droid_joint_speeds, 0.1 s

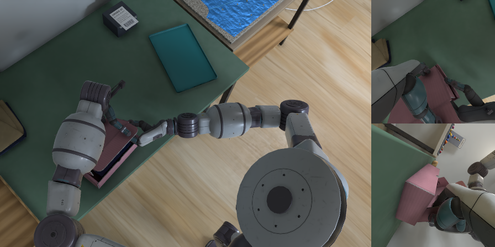R joints 45 49 -46 118 3 -5 -40, 701 -77 111, 98 17 -7, -17 98 7, 0, tips 25 52 151, 29 69 153, 6 71 154. L joints 106 23 -82 87 81 -94 63, 704 -28 150, -61 0 -79, -79 -1 61, 119, tips 21 36 138, 30 -145 142, 6 -148 142. Torso joints 449. Base. Camera 266 327 1509, 17 -37 -91, -77 -63 11

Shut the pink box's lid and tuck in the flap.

[0.00, 0.00, 0.00, 0.00, 0.00, -0.01, 0.00, 1.00, 0.000, 0.000, 0.000, 0.000, 0.000, 0.000, 0.000, 0.000, 0.000, -0.04, 0.07, -0.01, 0.11, -0.24, 0.20, 0.04, 0.00, 0.001, 0.026, -0.014, -0.001, -0.013, -0.016, 0.000, -0.017, -0.008, 0.000, 0.000, 0.000, 0.00]
